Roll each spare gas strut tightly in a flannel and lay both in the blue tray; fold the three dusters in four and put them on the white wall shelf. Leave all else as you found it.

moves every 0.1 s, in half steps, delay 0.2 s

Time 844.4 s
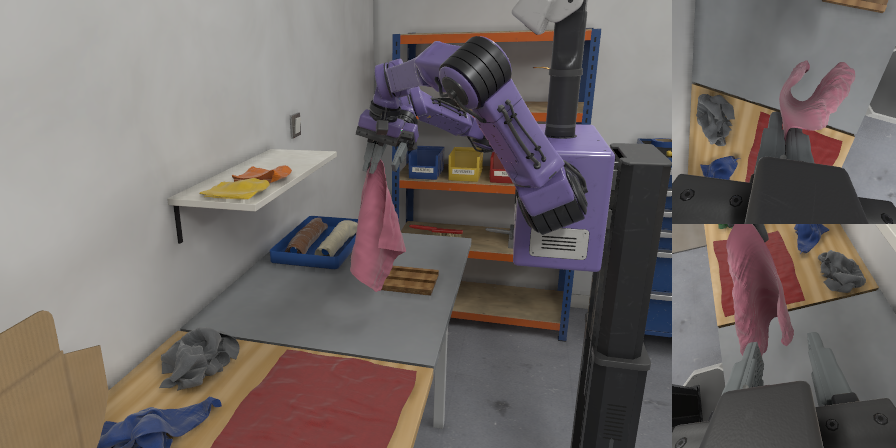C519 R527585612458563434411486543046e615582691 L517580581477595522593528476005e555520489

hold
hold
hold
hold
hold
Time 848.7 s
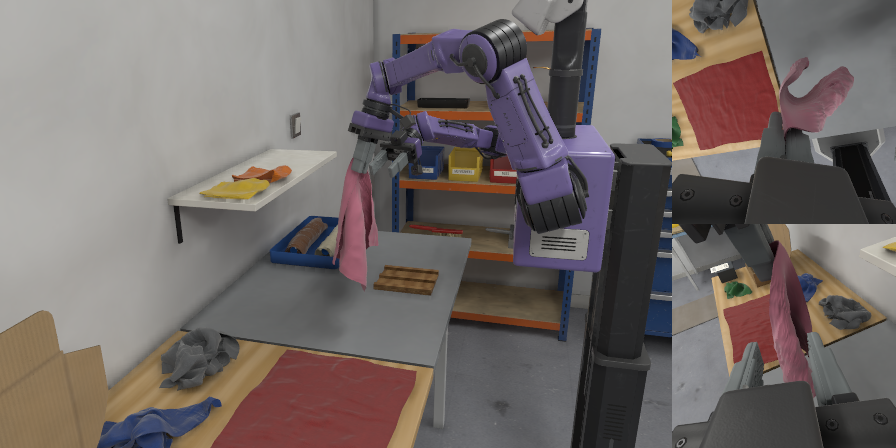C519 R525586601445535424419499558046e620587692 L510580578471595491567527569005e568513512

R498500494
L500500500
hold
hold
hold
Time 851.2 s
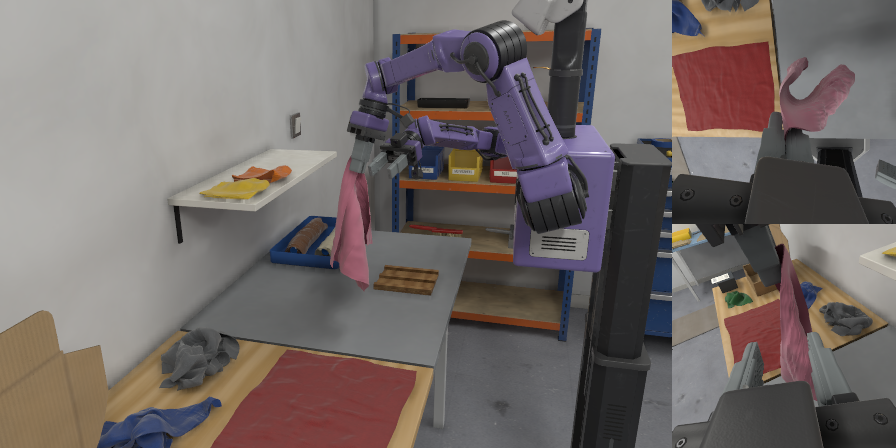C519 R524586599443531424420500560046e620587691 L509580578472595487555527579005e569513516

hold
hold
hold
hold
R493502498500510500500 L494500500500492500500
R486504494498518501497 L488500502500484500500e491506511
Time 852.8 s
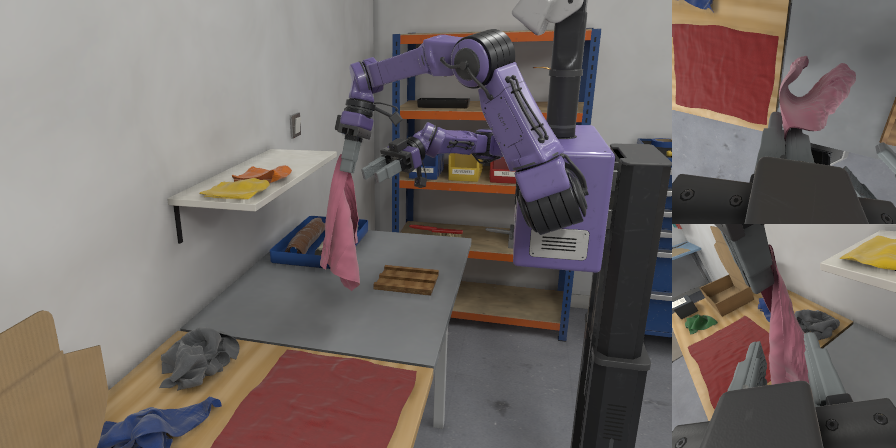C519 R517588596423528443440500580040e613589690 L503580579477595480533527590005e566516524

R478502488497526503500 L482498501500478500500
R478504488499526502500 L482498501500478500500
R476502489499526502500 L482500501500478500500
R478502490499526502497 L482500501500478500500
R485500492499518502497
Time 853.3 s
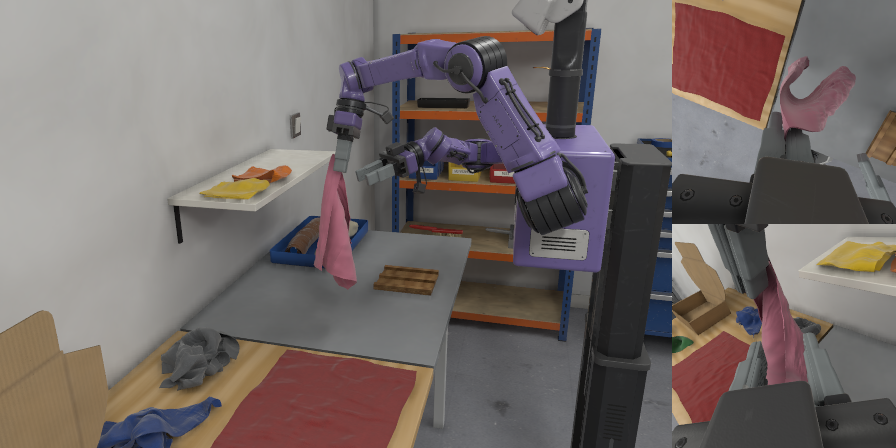C519 R512588593413525458456500590038e604596685 L499580579481595476518527595005e564519528

hold
hold
hold
hold
hold
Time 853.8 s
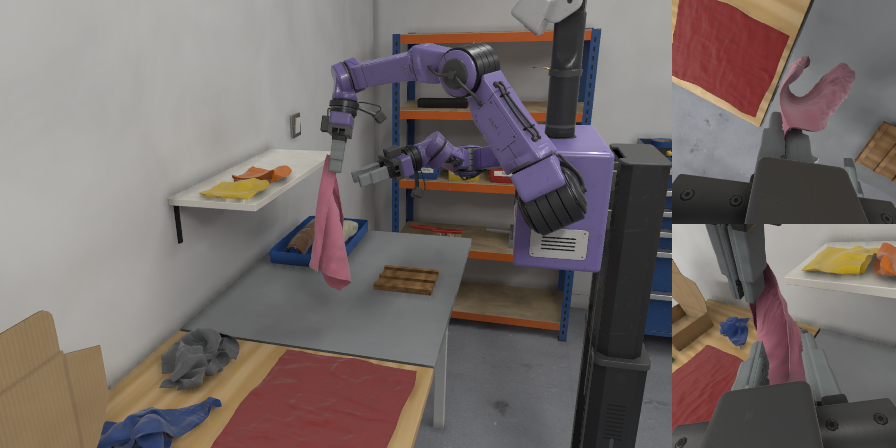C519 R509589592408524468467500594035e597599681 L496580579483595475509527596005e562521531

L498500501
hold
hold
hold
hold
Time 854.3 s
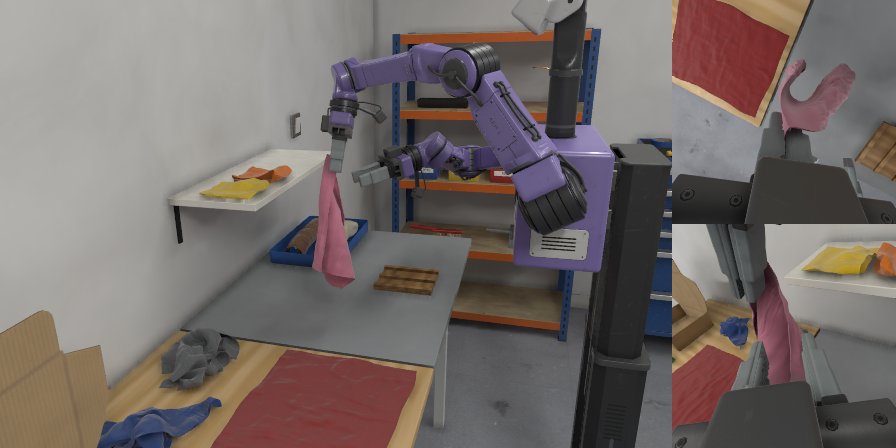C519 R509589592408524468467500594035e597599681 L496580579483595475509527596005e562521531

L500500500500498500500
R500500500
hold
hold
hold
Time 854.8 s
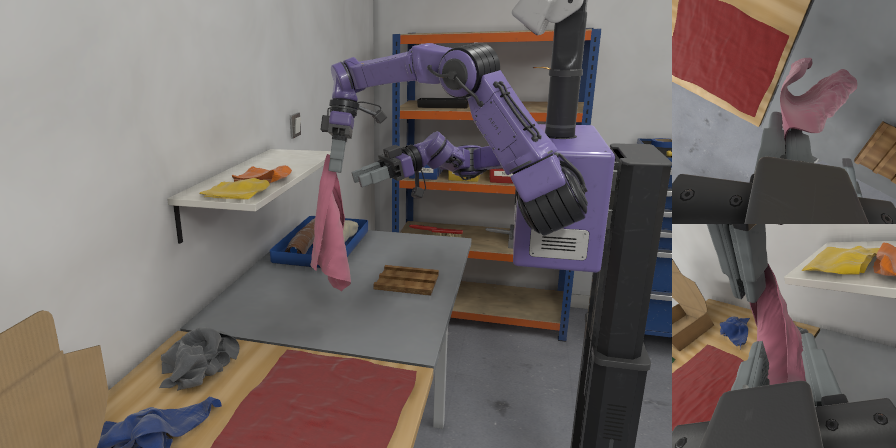C519 R510589592408524468467500594035e597599681 L496580579483595475508527596005e562522531

hold
hold
hold
hold
hold
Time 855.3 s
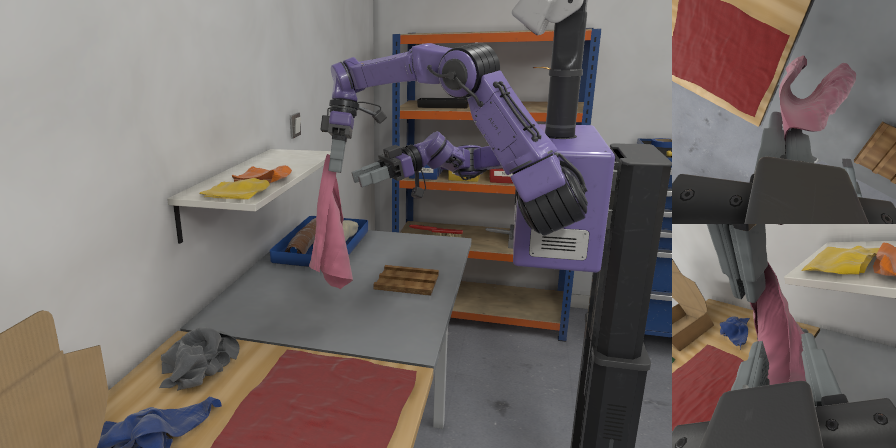C519 R510589592408524468467500594035e597599681 L496580579483595475508527596005e562522531

hold
hold
hold
hold
hold
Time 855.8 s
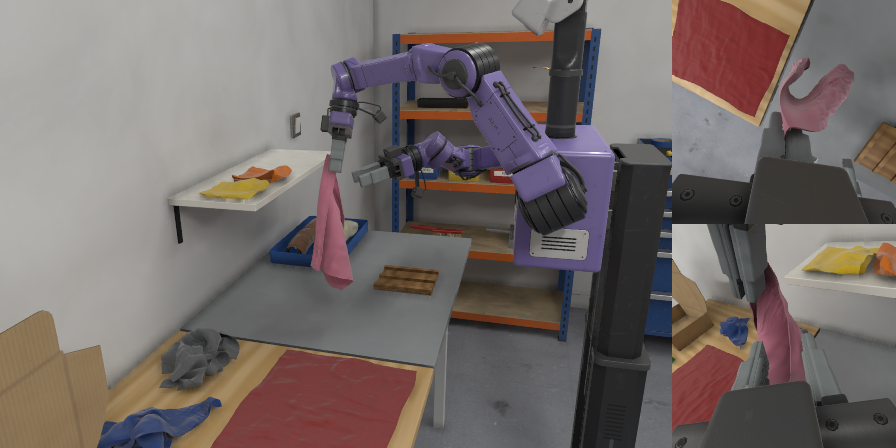C519 R510589592408524468467500594035e597599681 L496580579483595475508527596005e562522531

hold
hold
hold
hold
hold
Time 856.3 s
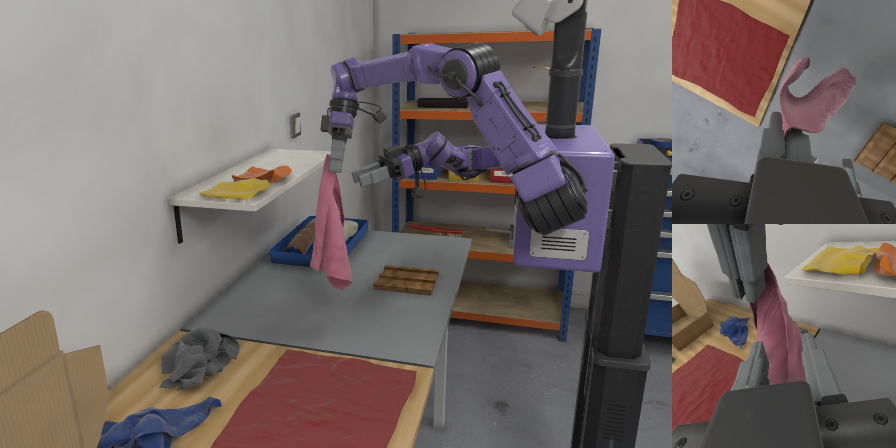C519 R510589592408524468467500594035e597599681 L496580579483595475508527596005e562522531

hold
hold
hold
hold
hold
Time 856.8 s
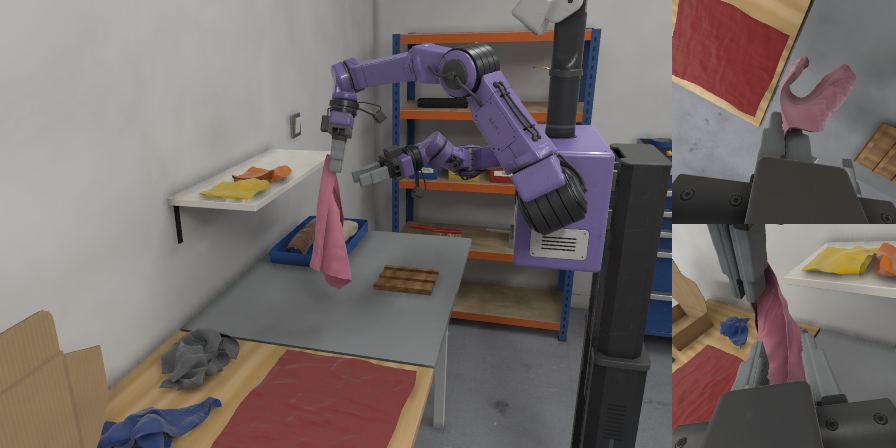C519 R510589592408524468467500594035e597599681 L496580579483595475508527596005e562522531

R484506494
R465510490500500500497
R452514487
R450514486 L499500498
R456512486
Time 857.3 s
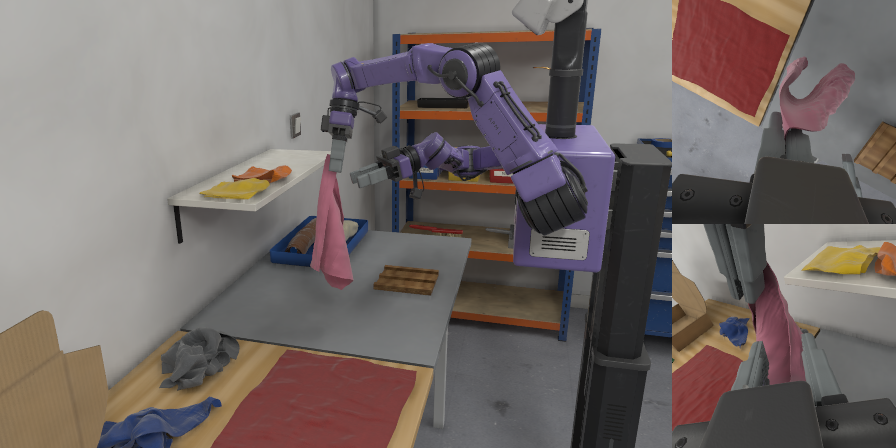C519 R507589591408524468467500594035e596600680 L497580579483595474508527596005e562522531

R465510488
R472506490
R474506491
R474506491500500500497
R474506491e485510484
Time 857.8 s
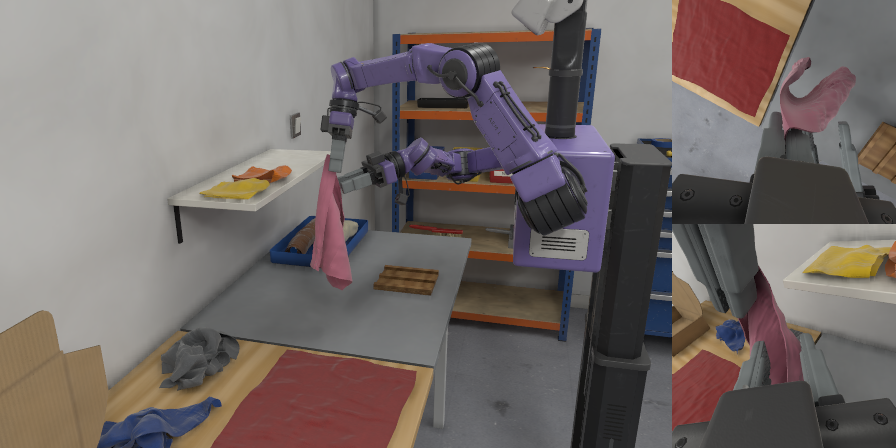C519 R498592589408524468467500594032e590601676 L497580579483595474508527596005e562522531

hold
R491502497
hold
R500500500500500500485
hold
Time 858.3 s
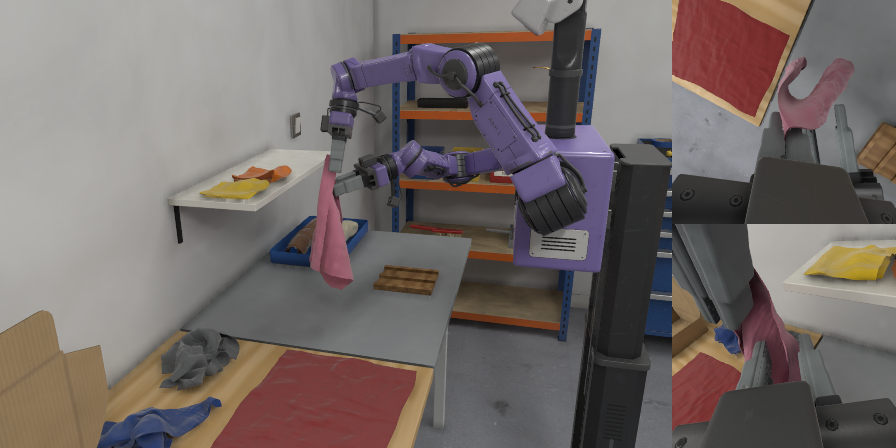C519 R494593587408524468467500594029e587602673 L496580579483595475508527596005e562522531

R500500500500500500496
hold
R502500499500500500497
R502500499
R502500499500500500506
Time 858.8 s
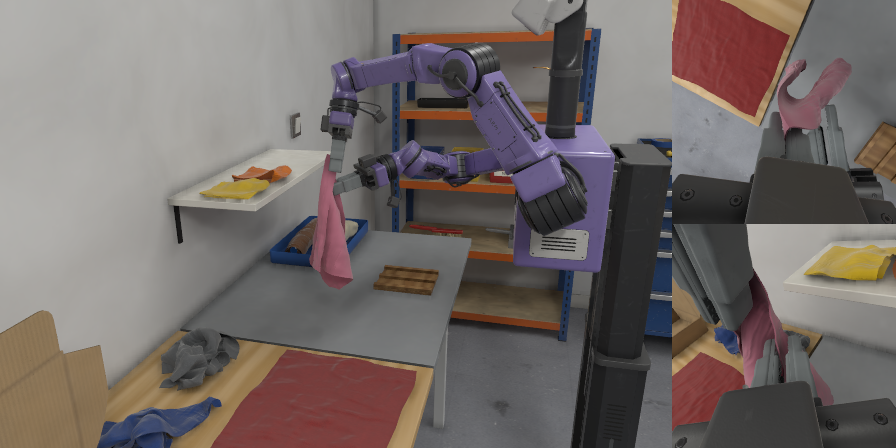C519 R494593587408524468467500594010e587602673 L496580579483595475508527596005e562522531

R500500500
hold
hold
hold
hold
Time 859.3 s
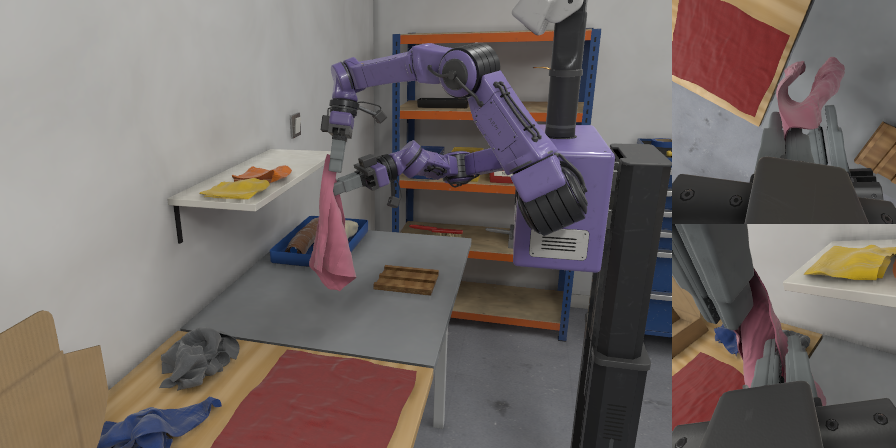C519 R494593587408524468467500594010e587602673 L497580579483595475508527596005e562522531

hold
hold
hold
hold
hold
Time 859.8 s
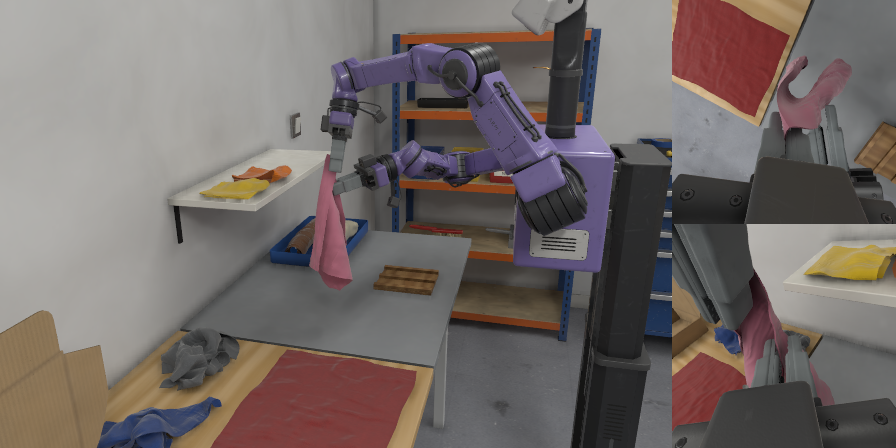C519 R494593587408524468467500594010e587602673 L497580579483595475508527596005e562522531

hold
hold
hold
hold
hold
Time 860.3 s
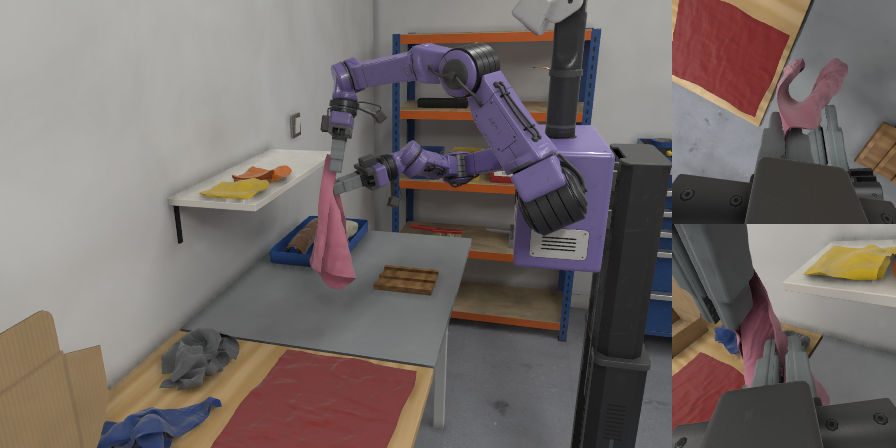C519 R494593587408524468467500594010e587602673 L497580579483595475508527596005e562522531

hold
hold
hold
hold
hold
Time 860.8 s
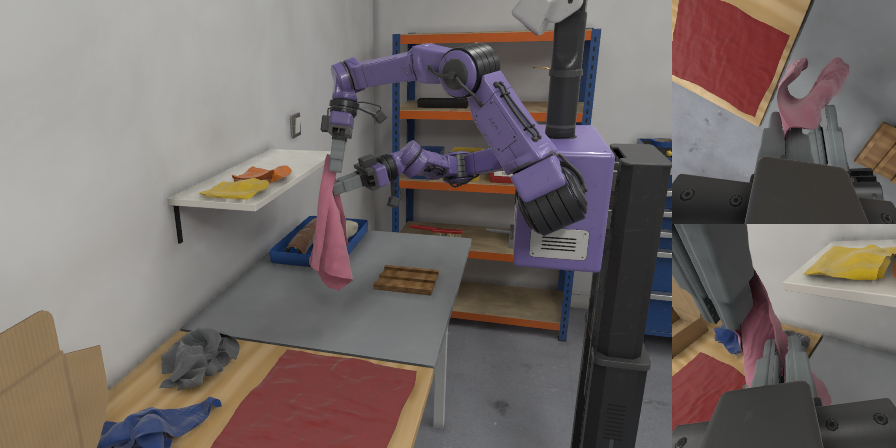C519 R494593587408524468467500594010e587602673 L497580579483595475508527596005e562522531

hold
hold
hold
hold
hold
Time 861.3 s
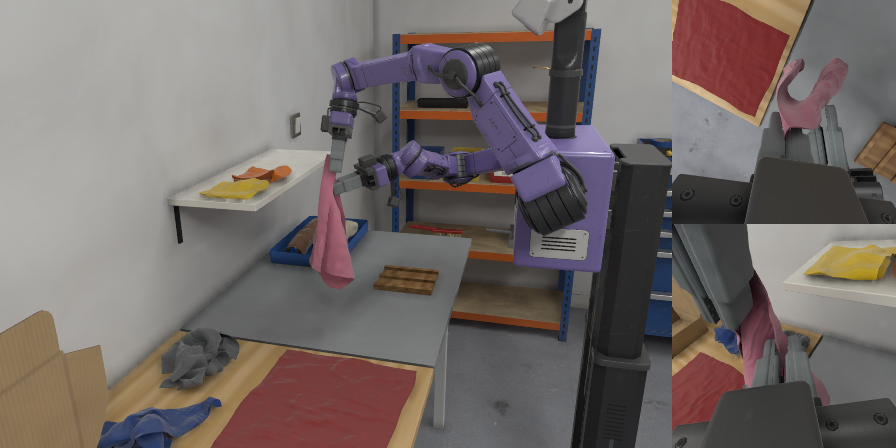C519 R494593587408524468467500594010e587602673 L497580579483595475508527596005e562522531

hold
hold
hold
hold
hold
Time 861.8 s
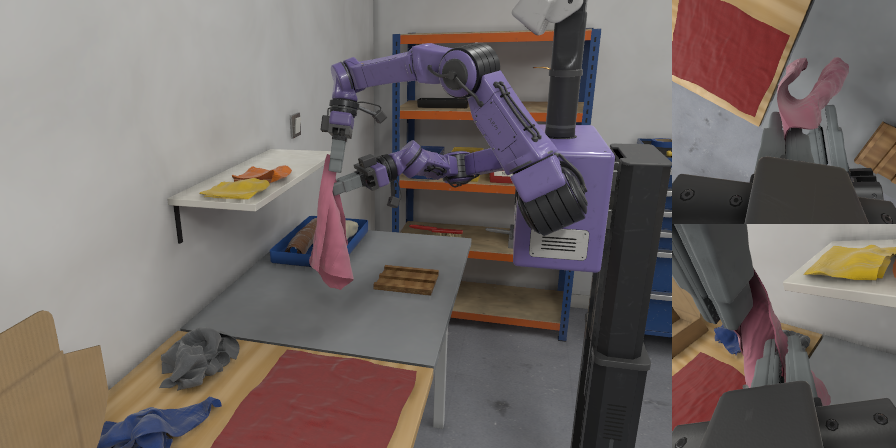C519 R494593587408524468467500594010e587602673 L497580579483595475508527596005e562522531

hold
hold
hold
hold
hold
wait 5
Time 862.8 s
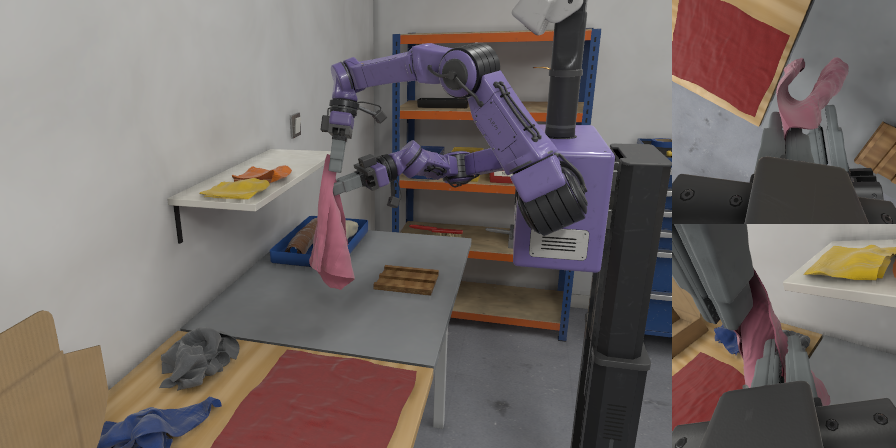C519 R494593587408524468467500594010e587602673 L497580579483595475508527596005e562522531

hold
hold
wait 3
R500500500500500500497
hold
hold
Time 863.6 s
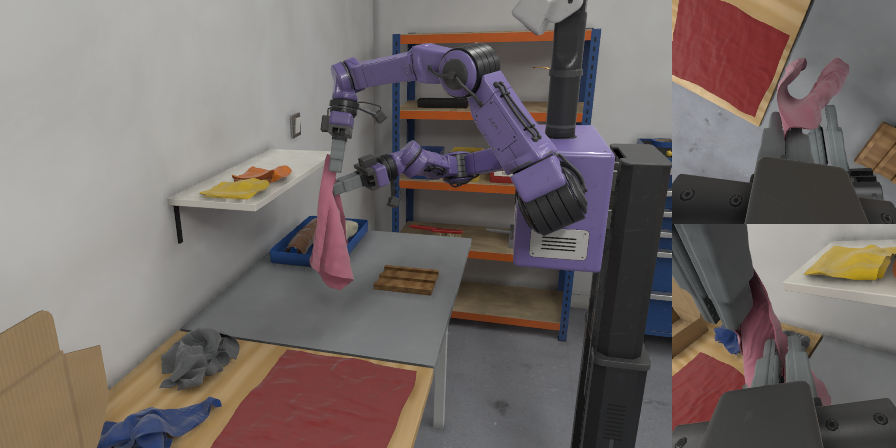C519 R494593587408524468467500594010e587602673 L497580579483595475508527596005e562522531

R500500500500500500504
R500500500500500500495
hold
hold
hold
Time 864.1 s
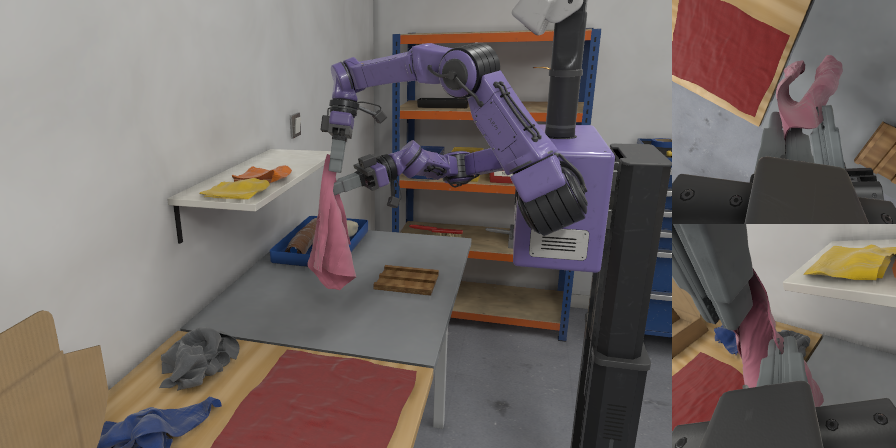C519 R494593587408524468467500594002e587602673 L497580579483595475508527596005e562522531

hold
hold
hold
hold
hold
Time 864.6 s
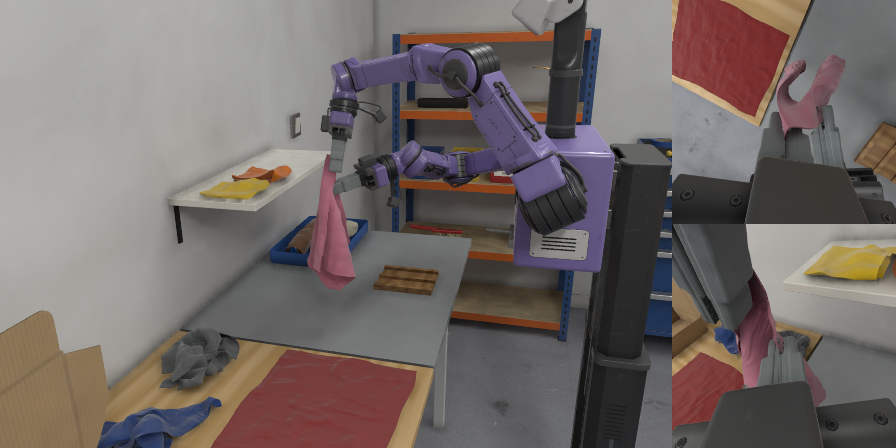C519 R494593587408524468467500594002e587602673 L497580579483595475508527596005e562522531

hold
hold
hold
hold
hold
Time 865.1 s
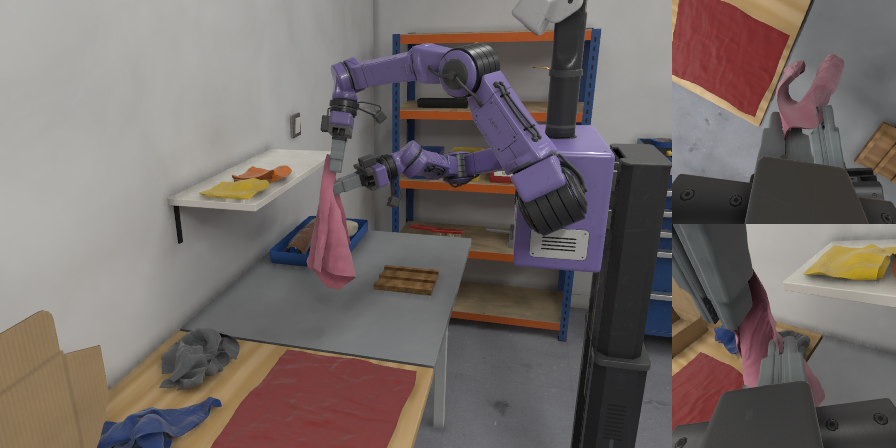C519 R494593587408524468467500594002e587602673 L497580579483595475508527596005e562522531

hold
hold
hold
hold
hold
